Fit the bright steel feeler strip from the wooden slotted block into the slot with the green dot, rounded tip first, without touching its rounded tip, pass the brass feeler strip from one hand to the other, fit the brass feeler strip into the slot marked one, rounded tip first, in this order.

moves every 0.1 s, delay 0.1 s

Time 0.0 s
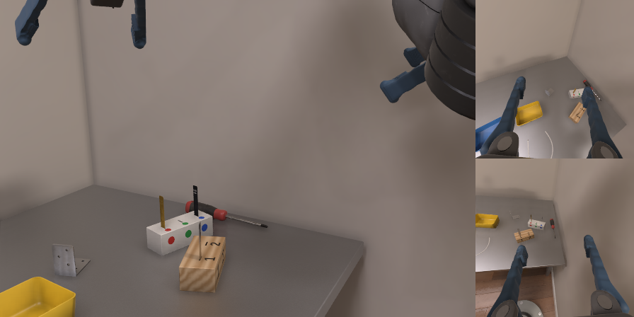C516 R561522435436553556549471582124e661429383 L451506406458555572588506547124e529457423

hold
L500502500
L498507499e497499498
L496518498499501499500e492497495
L495532497498502498500e486494491
L495548498497504496500e480493487
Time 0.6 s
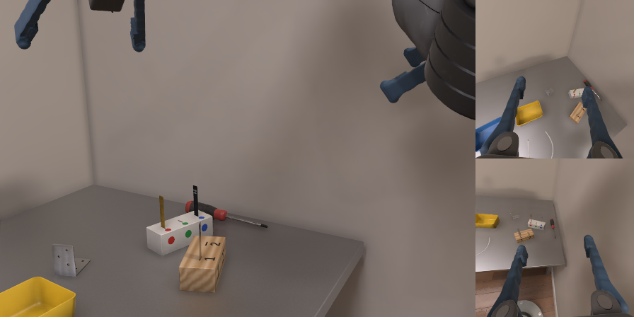C516 R561522435436553556549471582124e661429383 L450508406458555572588505547124e529457423

L499563499495505496500e475492483
L505576502494508495500e471492480
L515585507492511495500e470493478
L526589513492515494500e468494476
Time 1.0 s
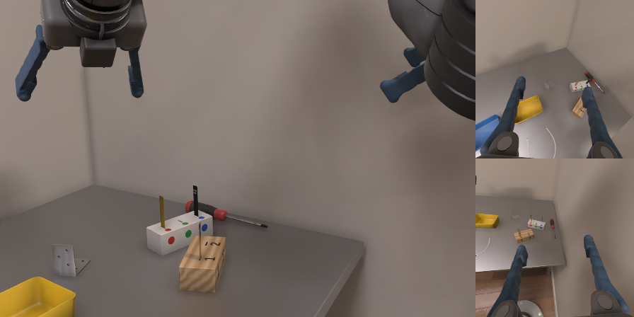C516 R561522435436553556549471582124e661429383 L449526405465560572591504542124e521455418

L538588519491518494500e469495476
L548582524492522495500e471497476
L555572528493524497500e474498477
L558560529494525498500e477499479
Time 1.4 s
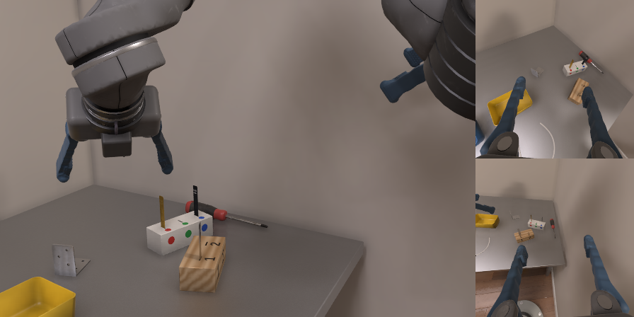C516 R561522435436553556549471582124e661429383 L459555411482567572597501524124e510453410

L556547528496524499500e481499482
L549534525498521500500e485500485
L538523519499517500500e489501489
L524513512500511500500e493500493
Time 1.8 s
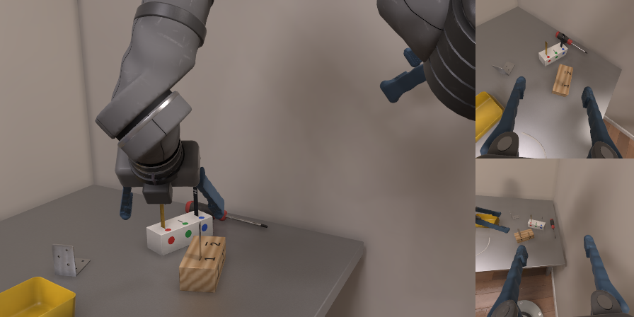C516 R561522435436553556549471582124e661429383 L479573420503570571600500495124e501453402

L512506506
hold
hold
hold
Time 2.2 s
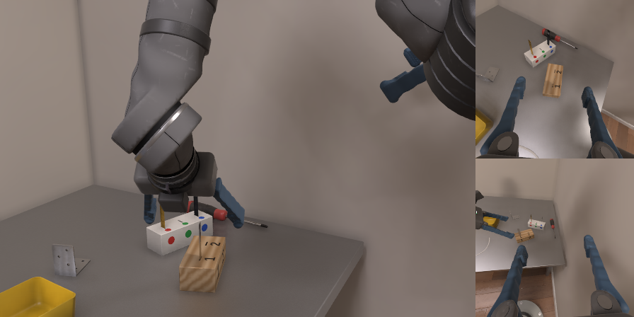C516 R561522435436553556549471582124e661429383 L483575422508570571599500488124e500453401

L501503502499500500460
L501507505500500500460
L502514510500501500460
L502521513
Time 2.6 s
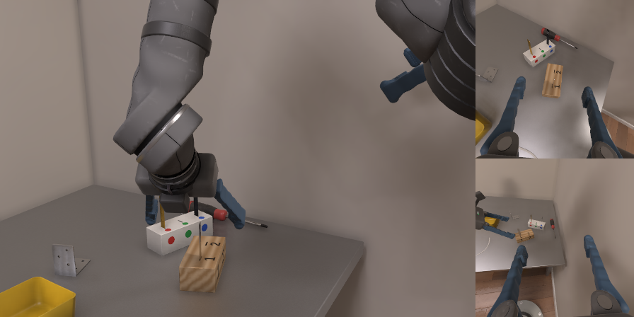C516 R562522435436553556549471582124e661429383 L483577423508571570599500488124e500453402

L503527517500501500460
L503529519500500500460
L503526518500500500460
L502522515500500500460
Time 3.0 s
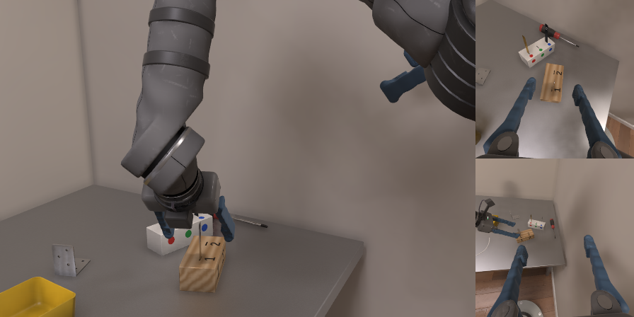C516 R561522435436553556549471582124e661429383 L484585429509570570599500487075e497459404

L501515510499500500461
L501509506
L500504503
hold
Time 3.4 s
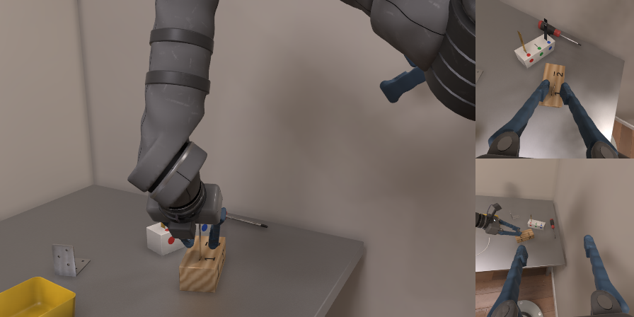C516 R561522435436553556549471582124e661429383 L485590432509571570599500487024e495464405

hold
L500500500500500500476
hold
hold
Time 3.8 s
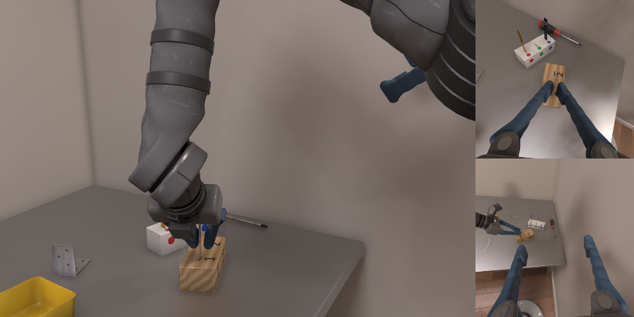C516 R561522435436553556549471582124e661429383 L485590432509571570599500487000e495464406

hold
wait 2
L500497500
L500494500
L500487500
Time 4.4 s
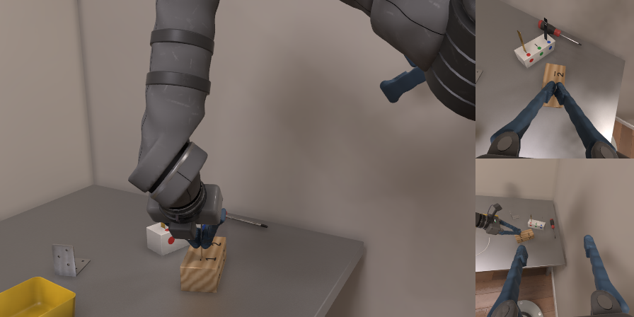C516 R561522435436553556549471582124e661429383 L485590432509571570599500487000e495464406

L500481500
L500475501
L500472502500499500500
L499472505501496500500
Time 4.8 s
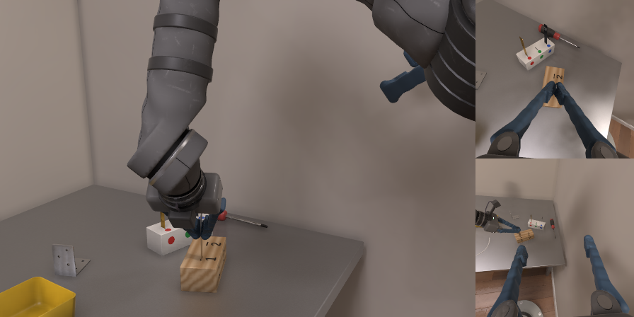C516 R561522435436553556549471582124e661429383 L485585432509571570599500487000e498459405

L497475510501492500500
L494482518500487500500
L492487525500482500500
L491492531500479500500
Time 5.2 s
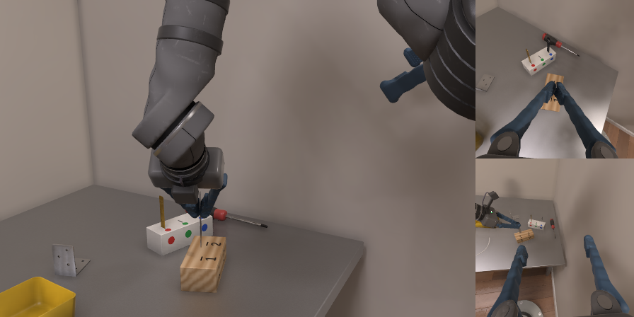C516 R561522435436553556549471582124e661429383 L484577435504571571600500494000e505452404

L490494533500476500500
L490495534500475500500
L490496534500474501500
L490496534500474501500e543499525
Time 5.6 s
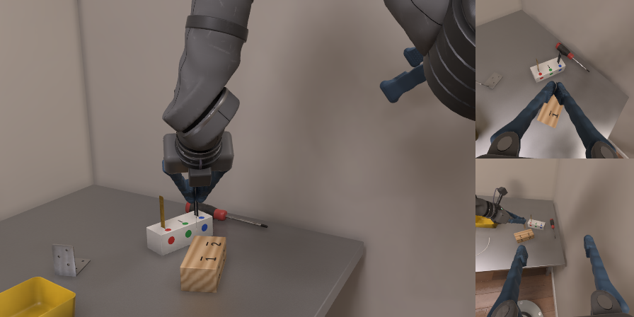C516 R561522435437553556549471582124e661429383 L481574445487571569598500519000e512448407

L490497533500474501500e547501528
L490496534500474500500e551504528
L490497534500474500500e552507527
L489499533500477500500e547511525
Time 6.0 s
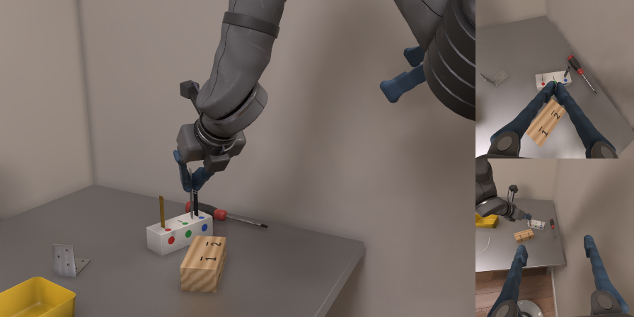C516 R561522435437553557549471582124e661429383 L478573456467571563589500546000e526448415

L488502531500480500500
L487507527500485500500
L487510522500490500500
L490513516
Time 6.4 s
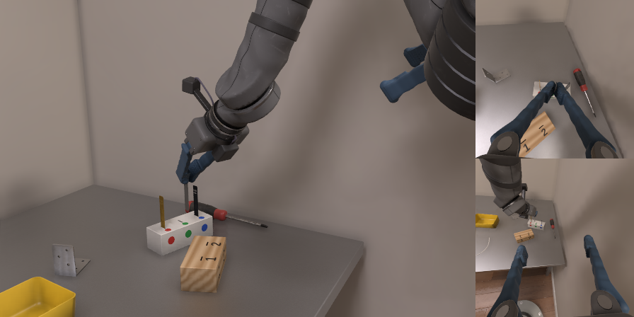C516 R561522435437553557549471582124e661429383 L474573466454571553575500566000e539452422

L493512510
L496510505
L498507501
hold
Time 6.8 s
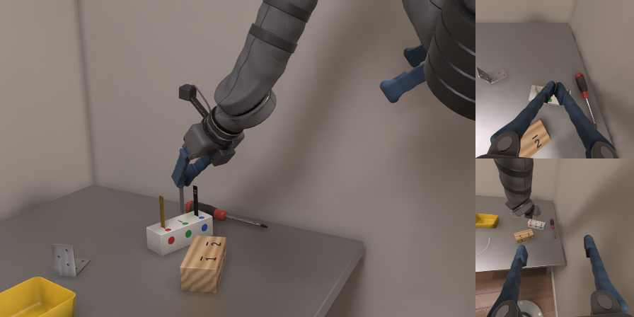C516 R561522435436553556549471582124e661429383 L471577471451571551572500569000e540457426

hold
L500501500
hold
hold
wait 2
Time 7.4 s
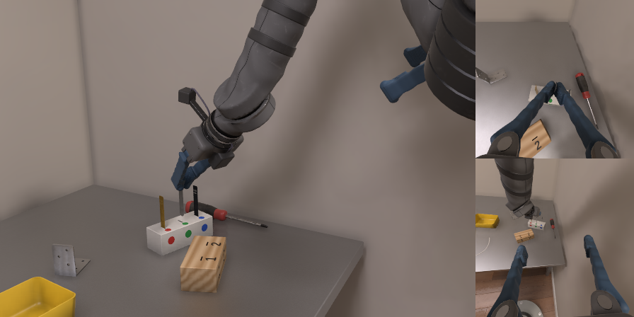C516 R561522435436553556549471582124e661429383 L471578471451571551572500569000e539458426

L499502500
L498504499
L498506499
L498507500
L499507500
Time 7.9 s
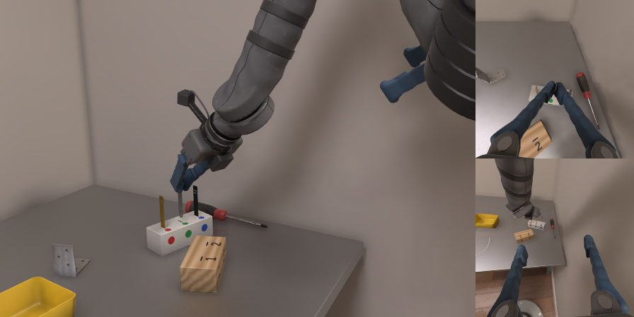C516 R561522435436553556549471582124e661429383 L470580471451571551572500569000e539459427

L500508500
L500508500
L500508500
L500508500
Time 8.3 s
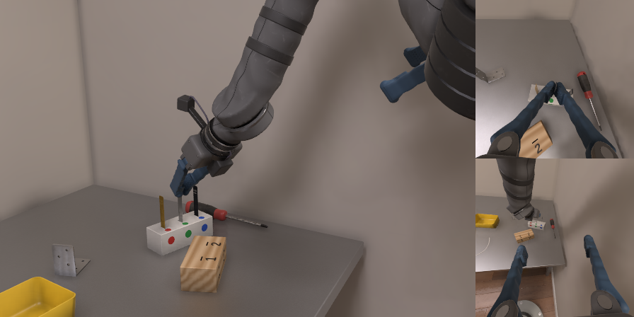C516 R561522435436553556549471582124e661429383 L470582471451571551572500569000e538461428

L500508500
L500508500
L500507500
L500507500
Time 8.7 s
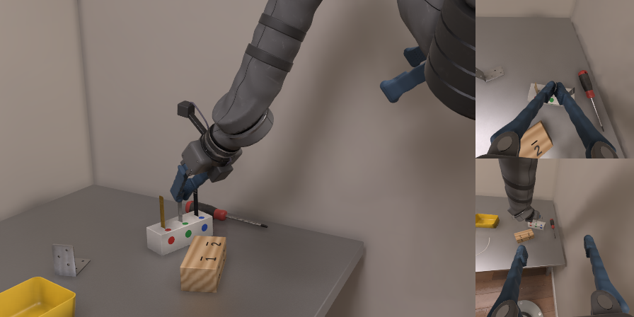C516 R561522435436553556549471582124e661429383 L470585471451571551572500569000e538463429

L500507500
L500508500
L500508500
L500508499
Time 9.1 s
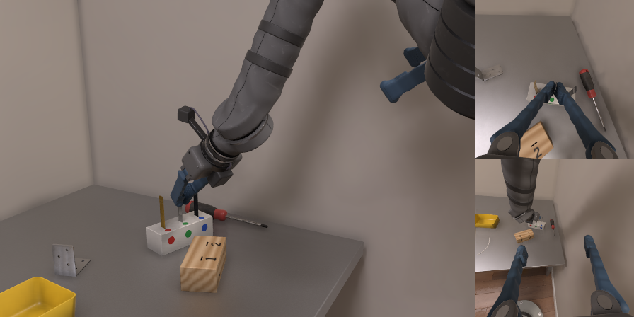C516 R561522435436553556549471582124e661429383 L470587471451571551572500569000e538465430

L500508500
L500508500
L500507500
L500505500
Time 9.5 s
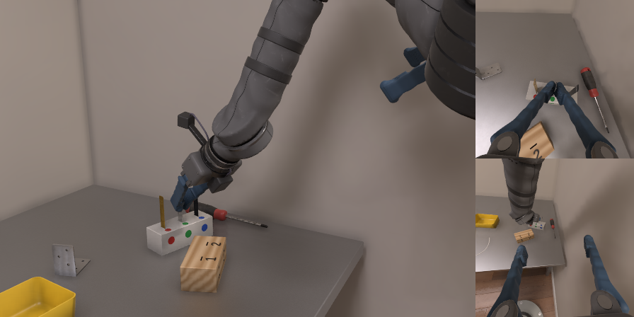C516 R561522435436553556549471582124e661429383 L470590471451571551572500569000e537468431

hold
L500500500
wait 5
L500500500500500500518
hold
hold
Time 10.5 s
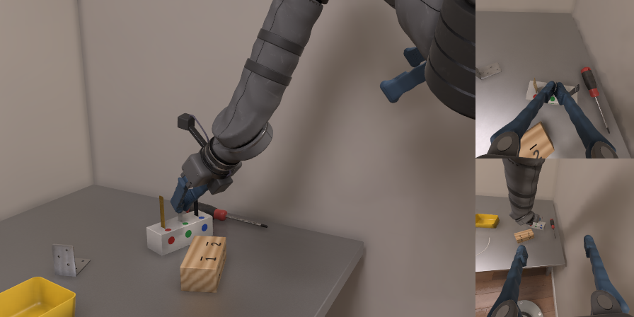C516 R561522435436553556549471582124e661429383 L470590471451571551572500569000e537468432

hold
hold
hold
L501500499
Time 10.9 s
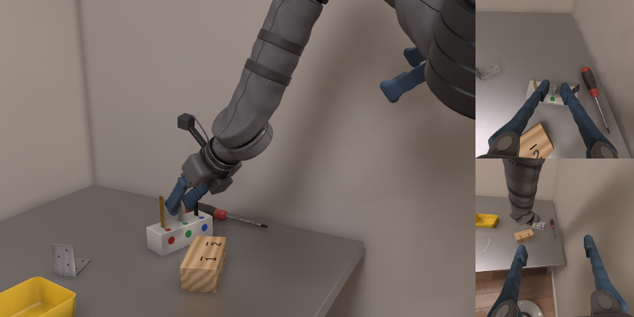C516 R561522435436553556549471582124e661429383 L470590471451571551572500569024e537468432

L503499497
L507497493e514500503
L512495488e523500504
L514493482501500501500e530502506
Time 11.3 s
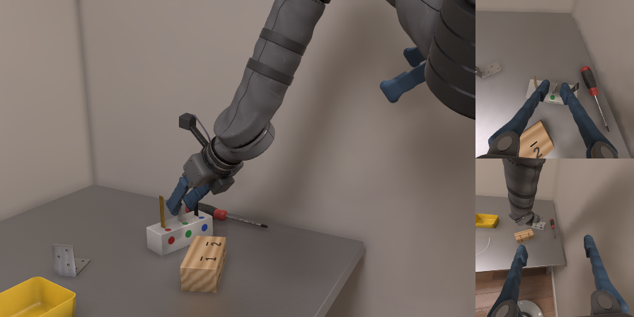C516 R561522435436553556549471582124e661429383 L471590469451571551572500569024e538468432

L512493476502499503500e530506507
L506494472504499505500e527514509
L497498473506499506500e521525512
L489501477507500507500e514533513
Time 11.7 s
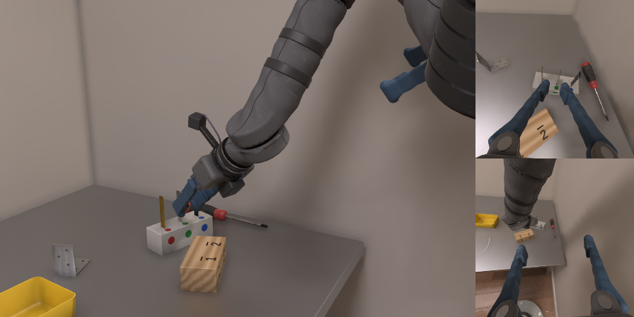C516 R561522435436553556549471582124e661429383 L475587462449568553572500569024e547470434

L486503484506500506500e508534512
L486503490505500505500e505529510
L491503496e506522507
L494503499e507516505
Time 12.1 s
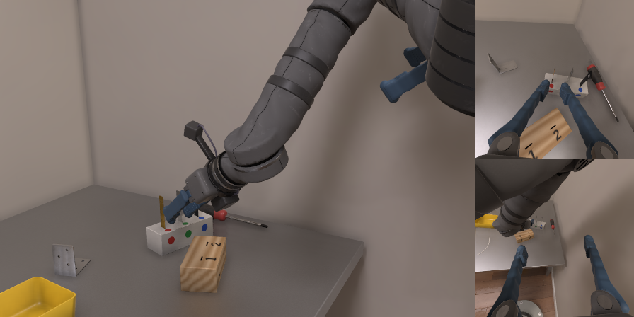C516 R561522435436553556549471582124e661429383 L471588457445561557572500569024e551479437

Le506510503
hold
hold
hold
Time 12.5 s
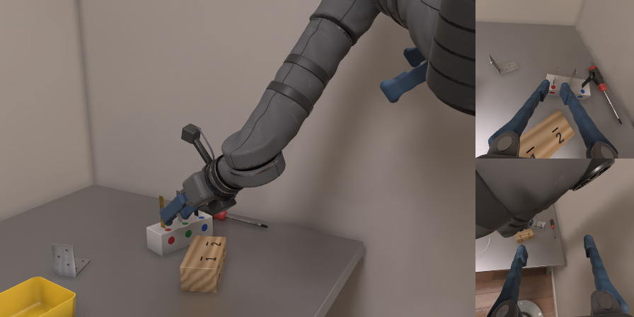C516 R561522435436553556549471582124e661429383 L470589457445560558572500569024e553483438

L497501502e502505501
L494504505e504510502
L490507510e507518504
L486510513e509525505
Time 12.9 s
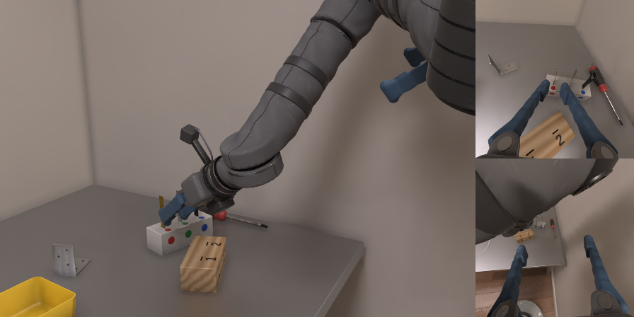C516 R561522435436553556549471582124e661429383 L469589458445560558572500569024e553484439

L485511514e509528505
L486510514e505524504
L489507511
L493505507
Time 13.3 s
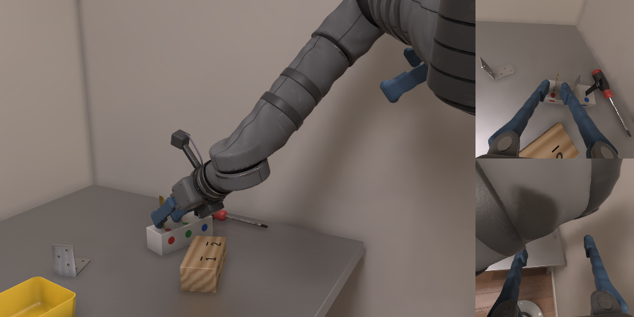C516 R561522435436553556549471582124e661429383 L464593462445560558572500569024e556492440

L496503503
hold
hold
L500500500500500500476
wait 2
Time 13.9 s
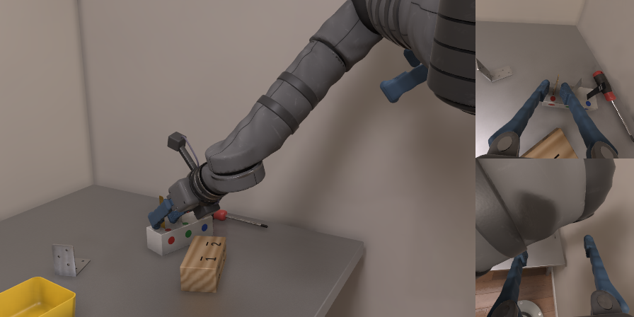C516 R561522435436553556549471582124e661429383 L463594463445560557572500570024e555495441

hold
hold
hold
hold
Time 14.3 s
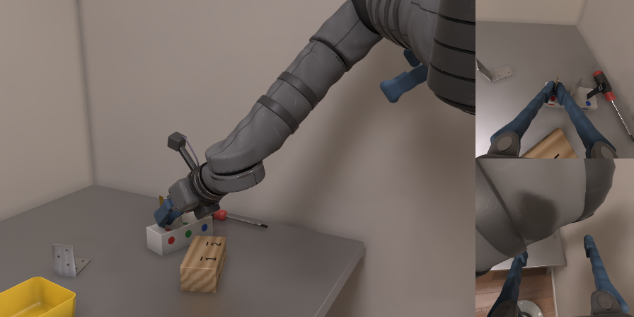C516 R561522435436553556549471582124e661429383 L463594463445560557572500569000e555495441

hold
R501500499500500500460 L500497500
R502500498500500500460 L500494500
R503501496499499500460 L500487500
R504501494499498500500 L500482500
R506502492499498499460 L500476500
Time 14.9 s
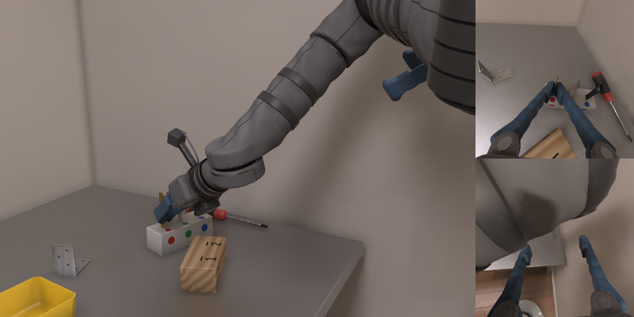C516 R562522434436553556549471583092e661429383 L463591463445560557572500570000e555493440

R507502490499497499460 L501471500
R508502489498497499460 L504468497498501499500
R508502489498497499479 L509466495495503498500
R506501489498497499500 L518467491491506497500
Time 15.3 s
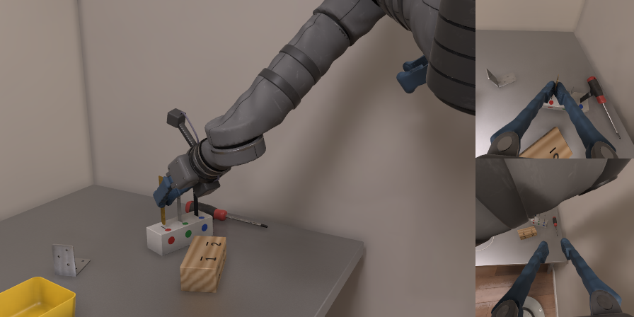C516 R565523430435554553546473585024e665428383 L464581463446562557573500569000e557482438

R504501488497496499500 L525467488488509495500
R502501488497495499500 L531469484486512494500
R500501488496495499500 L535470482486515492500
R499501487496494498500 L536472480486518492500
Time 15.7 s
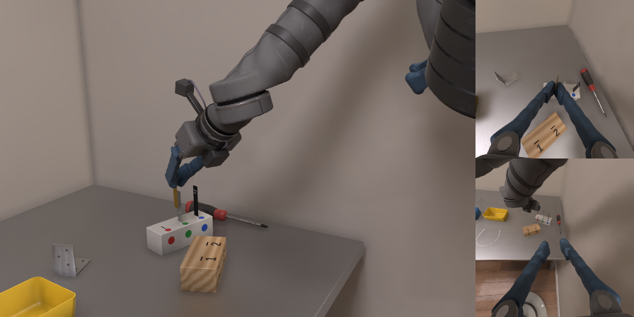C516 R566523427433557548541475588024e668428383 L473571458455572554580505559000e560465431

R497500486496494498500 L536474480488520491500
R497499487496493498500 L535476480490522492500
R497500487496493498500 L534478480492523492500
R497500487496493498500 L533479480494524492500
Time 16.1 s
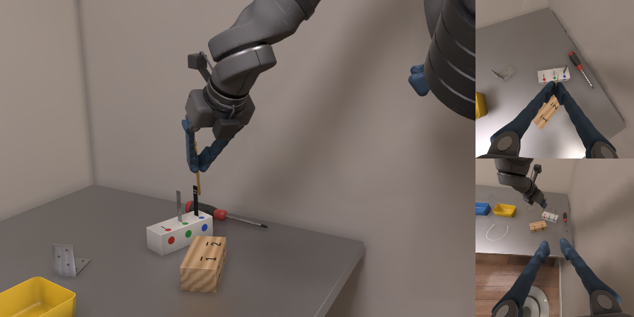C516 R565523422431560541534478591024e669427382 L484562452474581553592504539000e558449422

R497500487496494499500 L532480480495524492500
R496500487496494499500 L531481480497525492500
R496500487496494499500 L530482480498525493500e487479479
R496500487496493498500 L530483480499525493500e486483481
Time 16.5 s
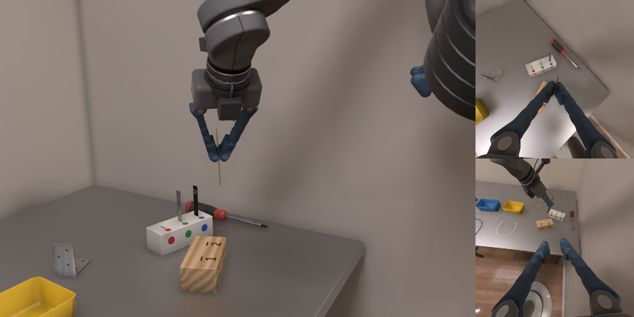C516 R564523419430562534529481594024e670427382 L493557446492584553599499517000e555441415

R497500486496493498500 L529484479500525493500e486485483
R497500487496493498500 L529485479501525494500
R497500487496494498500 L528486479502525494500
R496499488496494498500 L527486479503525494500
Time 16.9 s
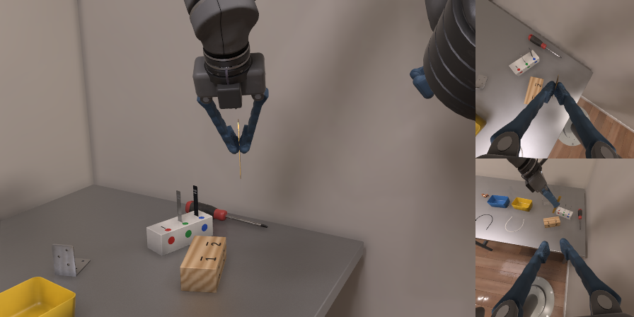C516 R562523414429565526521485597024e671427382 L502551439512584553599493489000e552436409

R495499489497494499500 L527487479503525494500
R494498490497494499500 L526487478504525494500
R494499491497494499500 L526487478504526495500
R494498491496495498500 L525488478505525495500
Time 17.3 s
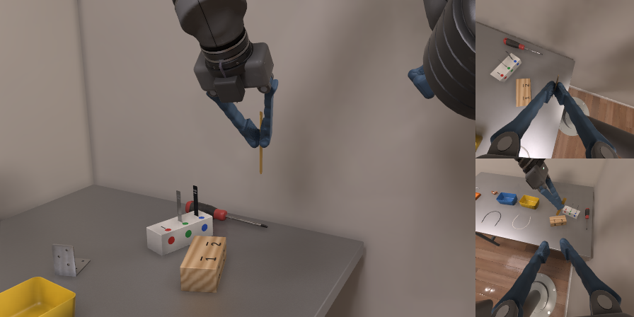C516 R561523411428567519515488598024e670426381 L510547432531581550592488462000e547432404

R493498492496495498500 L525488477505525495500
R493498492497495499500 L525489477505525495500
R493498492497495499500 L525490477505525495500
R494498492497495499500 L524490477505524495500
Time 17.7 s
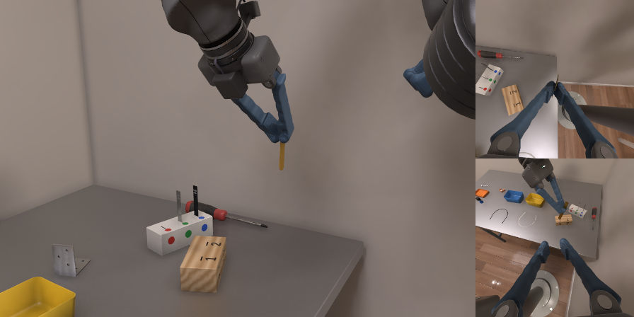C516 R559522408429569512509491599024e669426381 L518543425548576543577487438000e542430401

R494497492497495499500 L524491477506524495500
R494498492497495499500 L523491477506524495500
R493498492497494499500 L523491477507524495500
R493498492497494498500 L523491477507524495500
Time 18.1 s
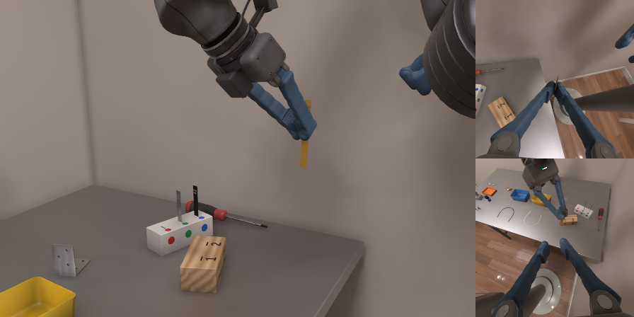C516 R557521406429570506503495600024e668426381 L526540417562571533558488419000e539430399

R493498492497495498500 L523491476507524495500
R492497492497495499500 L523492476507524495500
R492498493497496499500 L522492476507524495500e498499497
R490499495 L522492478507523495500e500498497
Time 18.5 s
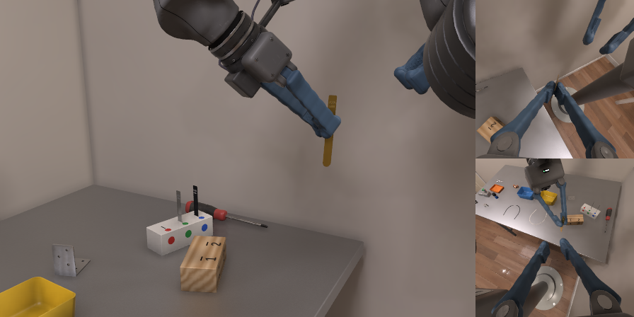C516 R554521403430572500497498600024e665427381 L533537409573565521534493406000e538429398

R490500496498498499500 L521493479506522496500e503498497
R491500497 L519494483505518497500
R494499499 L516496487504514498500
L512497492
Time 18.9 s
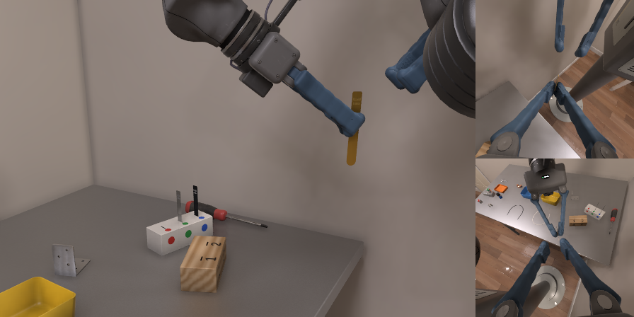C516 R551521402431572496495500600024e662427381 L540535403579561508511498401000e538429397

R498500500 L508499496501504499500
hold
L502500500
hold
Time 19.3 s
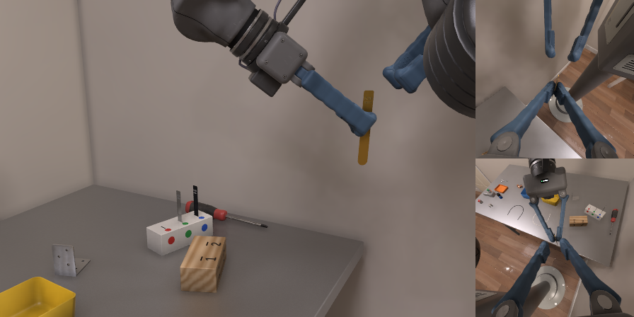C516 R551521402431572496495500600024e661427381 L542535402580560504505500400000e540428397

hold
R498501500
R495502500
R490505500500500501500
R485507500
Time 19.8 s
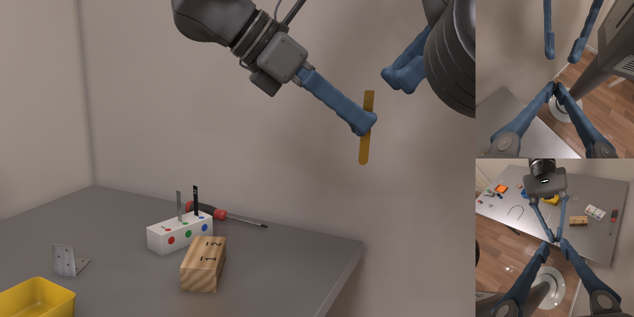C516 R550521402431572496495500600024e661428381 L543535402580560504506500400000e540428397

R482510500
R479511499500500501500
R481510499
R484508499
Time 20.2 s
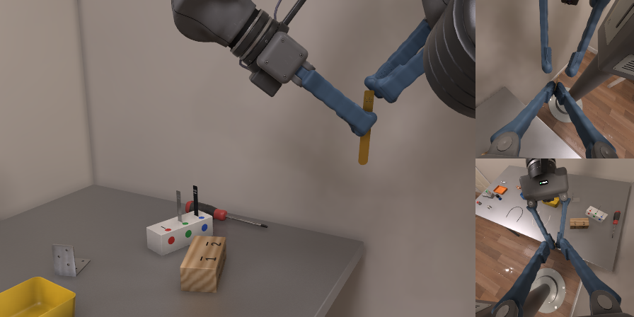C516 R544524402430572496495500600024e656430384 L543535402580560504506500400000e540428397

R489505500
R493504500
hold
R499501500
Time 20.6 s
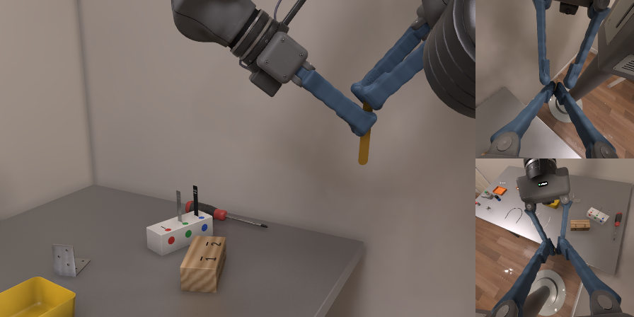C516 R540526402430571496495500600024e652432385 L543535402580560504506500400000e540428397

hold
R500500500500500500476
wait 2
R500500500
hold
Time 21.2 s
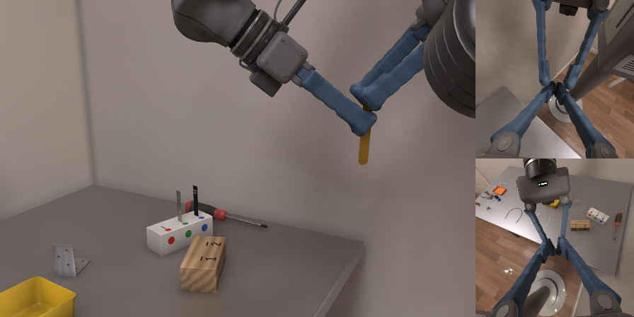C516 R540526402430571496495500600022e652432385 L543535402580560504506500400000e540428397

hold
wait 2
L500500499500500500518
hold
hold
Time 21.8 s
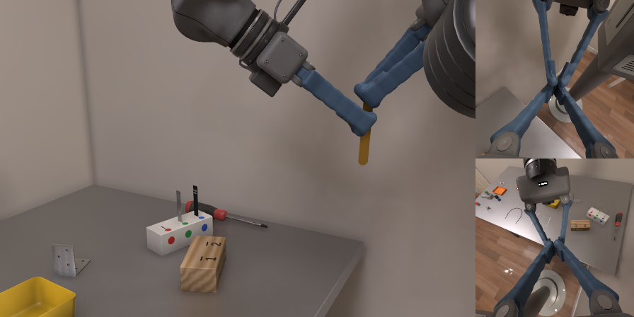C516 R540526402430571496495500600000e652432385 L543535402580560504506500400000e540428397

hold
hold
hold
L498500500
L495500500
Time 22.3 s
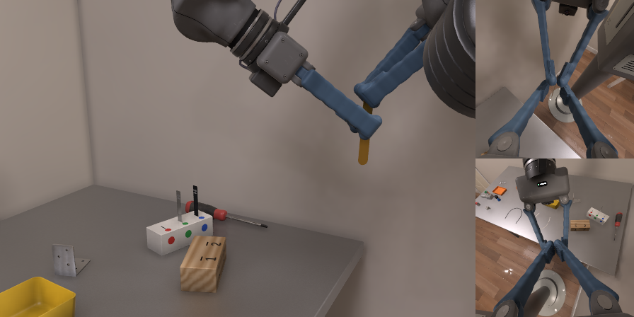C516 R540526402430571496495500600000e652432385 L543535401580560504506500400024e540428397

L490500500
L483501500500499500500
L476505502500496500540
L471510505500492500540
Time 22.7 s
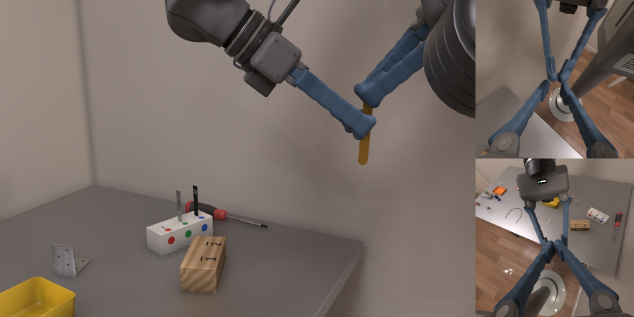C516 R540526402430571496495500600000e652432385 L540535401580560504506500400024e538429397

L468517509501487500540
L469524512501482500540
L469529515501478500540
L470532516500476500540
